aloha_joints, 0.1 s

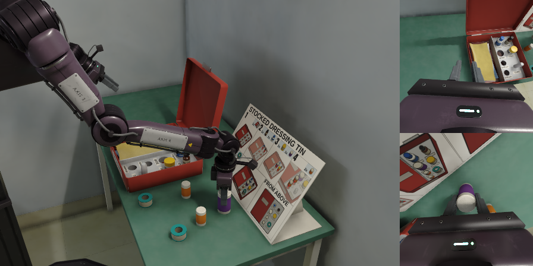R joints 21 10 18 50 -8 -72 32, 511 -402 59, 0 -1 -100, -72 -70 1, 40. L joints -19 42 -1 118 -39 -30 45, 464 219 263, 62 -34 -71, -48 -87 0, 24. Torso joints 945. Base. Camera -151 -1089 868, 54 67 -51, 78 -63 0
[-0.340, 0.729, -0.013, 2.062, -0.686, -0.515, 0.789, 0.22, 0.362, 0.180, 0.322, 0.865, -0.135, -1.258, 0.562, 0.37, 0.945, 0.000, 0.000, 0.000]

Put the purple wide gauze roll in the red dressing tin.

[-0.341, 0.729, -0.012, 2.062, -0.686, -0.515, 0.789, 0.22, 0.347, 0.174, 0.332, 0.921, -0.141, -1.298, 0.563, 0.28, 0.945, 0.000, 0.000, 0.000]
